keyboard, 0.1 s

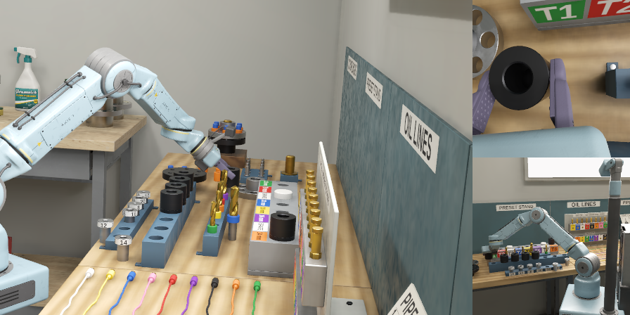R 11 470 2090, 76 64 4, 6 0 -100, 54. Base. Camera 563, 1 20 98, 100 -6 0

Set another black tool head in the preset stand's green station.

> d1 r9 x10
